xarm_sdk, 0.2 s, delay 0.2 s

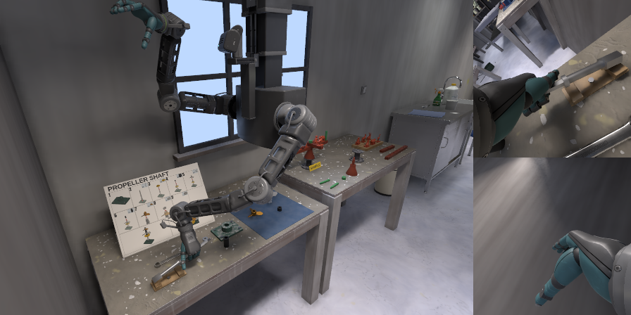R 566 4 936, 70 42 -58, 56 18 81, 96, tips 15 -12 123, 21 106 124, 4 106 125, -13 107 122. L 504 66 26, -1 -21 -98, -1 -98 21, 0, tips 64 -96 80, 23 -47 60, 5 -46 57, -13 -45 56. Base. Camera 844 896 851, -55 -75 -37, -80 60 -3
right.set_servo_cartesian([565.8, 3.7, 935.6, 125.3, -6.0, 116.3])
right.set_gripper_position(850)
right.move_thumb(15.0, -12.0, 123.1)
right.move_index(21.1, 105.7, 124.2)
right.move_middle(4.0, 106.3, 125.3)
right.move_ring(-12.5, 106.7, 121.6)
left.set_servo_cartesian([503.6, 65.6, 26.0, 168.0, 0.5, -0.4])
left.set_gripper_position(0)
left.move_thumb(64.3, -95.7, 79.7)
left.move_index(22.6, -47.1, 60.0)
left.move_middle(5.1, -45.9, 56.9)
left.move_ring(-12.5, -45.1, 56.4)
base.move(0.0, 0.0, 0.0)

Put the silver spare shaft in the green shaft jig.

right.set_servo_cartesian([566.0, 3.8, 935.7, 125.3, -6.0, 116.3])
left.set_servo_cartesian([504.6, 65.7, 71.5, 168.2, 0.3, -0.5])
left.move_thumb(58.1, -98.9, 78.6)
left.move_index(22.6, -48.1, 57.3)
left.move_middle(5.1, -46.4, 52.7)
left.move_ring(-12.5, -46.3, 53.7)
base.move(-0.2, 0.0, 0.0)
